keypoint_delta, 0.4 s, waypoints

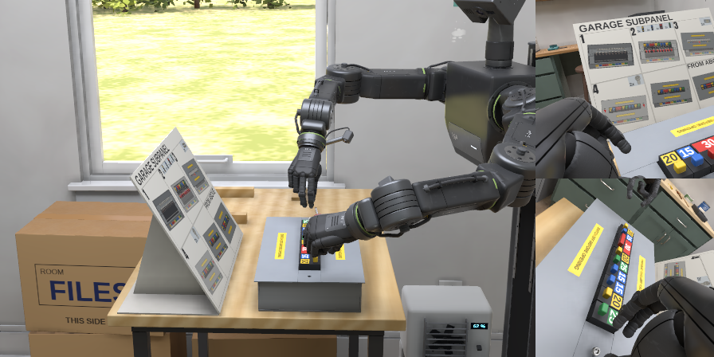R 88 507 1591, 0 100 0, -32 0 -95, 24, tips 12 21 104, 20 57 105, 5 57 105, -8 34 55, -18 33 50. L 89 489 1257, -10 80 59, 98 17 -6, 15, tips 12 -20 104, 13 -58 105, 5 -37 62, -8 -34 56, -18 -33 50. Base. Camera 619, 0 27 96, 100 1 0

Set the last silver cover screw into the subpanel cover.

R501412500t500500500i500500500m500501500r500500499l500500500 L500412501505502500496500500t500500501i500501500m500500500r500500500l501500500 B500500500
